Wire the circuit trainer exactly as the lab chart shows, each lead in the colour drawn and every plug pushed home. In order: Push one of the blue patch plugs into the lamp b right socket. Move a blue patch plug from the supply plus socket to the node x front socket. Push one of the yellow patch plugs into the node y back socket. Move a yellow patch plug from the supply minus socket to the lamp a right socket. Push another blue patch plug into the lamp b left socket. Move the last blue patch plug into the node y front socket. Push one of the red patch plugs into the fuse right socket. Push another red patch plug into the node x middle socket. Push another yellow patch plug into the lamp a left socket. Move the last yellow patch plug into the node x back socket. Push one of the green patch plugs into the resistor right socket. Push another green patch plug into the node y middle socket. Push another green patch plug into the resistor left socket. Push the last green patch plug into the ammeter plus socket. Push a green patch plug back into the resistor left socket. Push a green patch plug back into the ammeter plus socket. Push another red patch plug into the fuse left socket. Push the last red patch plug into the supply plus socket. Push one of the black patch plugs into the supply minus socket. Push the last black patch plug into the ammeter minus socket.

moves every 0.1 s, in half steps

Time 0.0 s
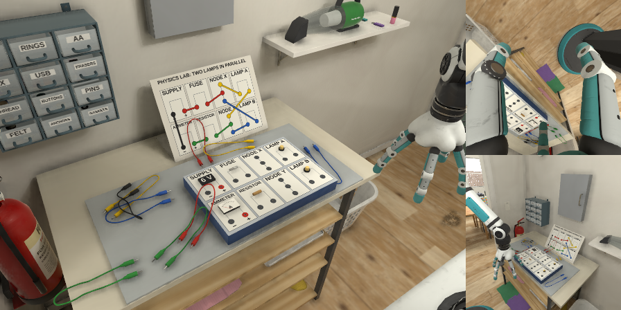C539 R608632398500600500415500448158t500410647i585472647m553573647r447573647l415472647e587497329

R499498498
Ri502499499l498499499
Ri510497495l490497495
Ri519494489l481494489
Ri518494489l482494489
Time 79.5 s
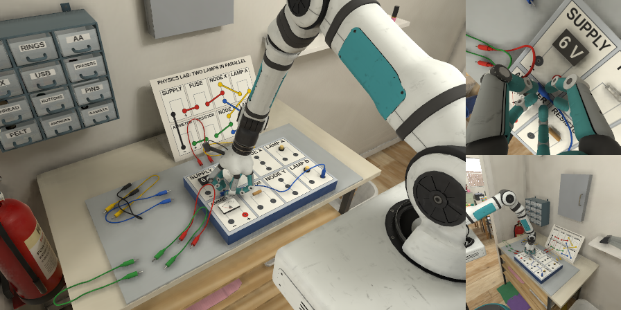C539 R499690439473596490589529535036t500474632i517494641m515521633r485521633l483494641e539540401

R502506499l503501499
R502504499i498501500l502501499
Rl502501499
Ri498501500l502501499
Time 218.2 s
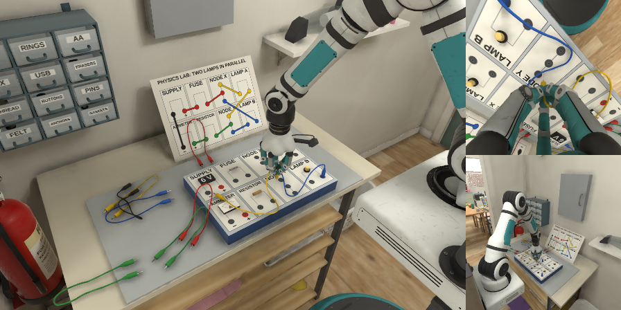C539 R538679452505600502407505463002t500493647i508499646m506508648r495510647l492498647e586535416

R531502508t500501498m496496496r502492496l505500497
R516500504t500502497m495496496r503488494l506499496
Rt500503495m494496495r504484491
Rt500506494m493494494r506483489l509500494
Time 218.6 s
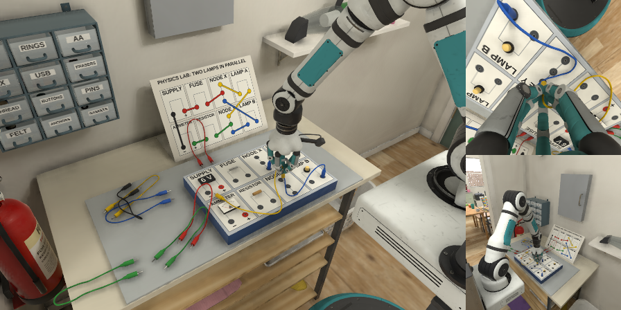C539 R542680454505600502407505463003t500491646i507498646m505508647r493507647l490496647e588535417

Rt500509494m493492493l512503492
Rt500513494m496493495r510486489l515507490
Rt500505501m501497500r506499498l505506498
Rt500507501m502495500r510499497l508509496
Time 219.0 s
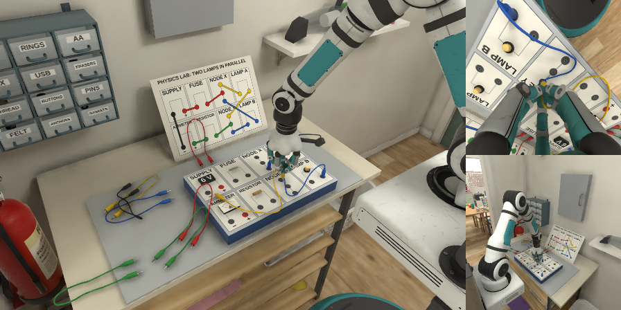C539 R542680453505600502407505463002t500492646i507499646m503508646r492506647l491495647e588535417

Rt500508499m502491498r513496494l509510495
Rt500509497m501487496r515492491l511510493
Rt500509494m498484493r513488490l514508490
Rt500506493m494483490r509485490l515504490
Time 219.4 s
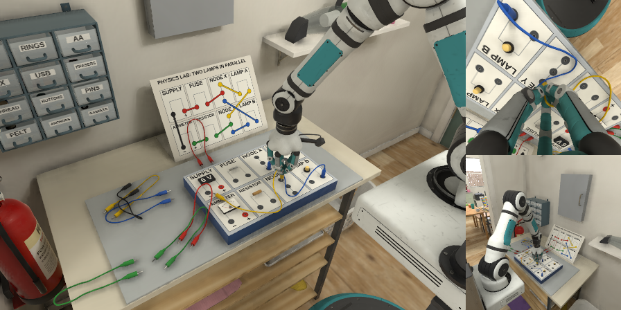C539 R542680453505600502407505463004t500494648i508498647m509508649r499512647l491502647e588535417

hold
hold
Rt500502499m493500497r492490498l502493499
Rr492490496l502490499
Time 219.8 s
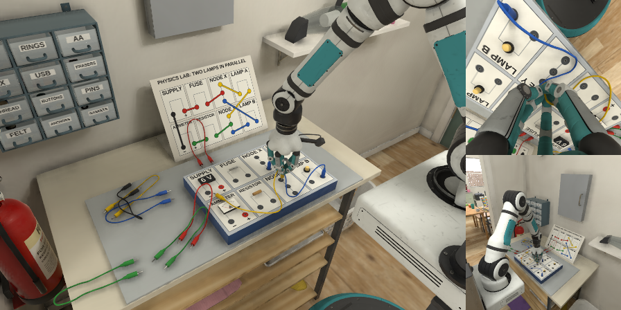C539 R542680454505600502407505463003t500492646i508495647m510504648r501510646l493501646e588535417

Rt500503499m488503496r492490496l503488498
Rt500506497m491499495r494487494l507491496
Rt500507496m497497498r500486493l509499495
Rt500505497m502496499r506488493l506505497
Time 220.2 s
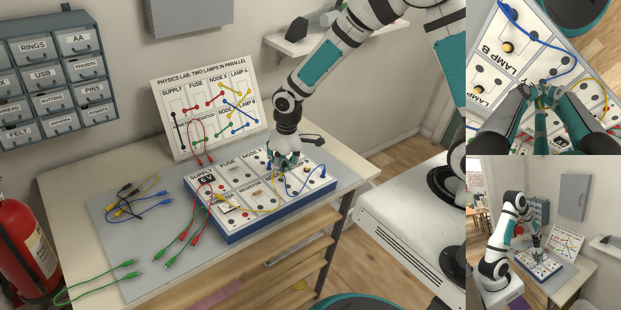C539 R542680453505600502407505463005t500491647i504499645m500508645r487503646l491489647e588535417

Rt500504498m504497501r513502499l503509499
Rr515501499
Rt500503499r516500498
Rt500504498m502495499r517498495l508509495
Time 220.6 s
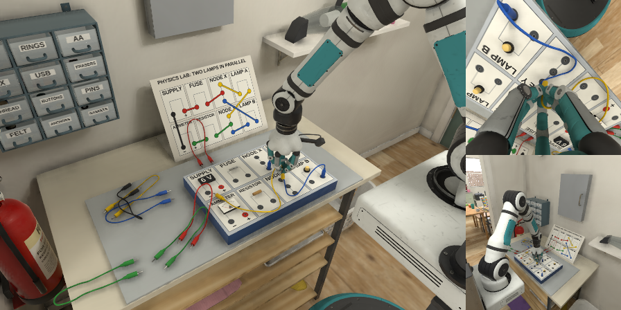C539 R542680453505600502407505463004t500491647i507500646m503509647r492508649l490496648e588535417

Rm501494498r519494490l511510493
Rt500505497m500495498r518495491l513510491
Rt500503498m497493496r514494492l515509489
Rt500502499r509491493l515506490
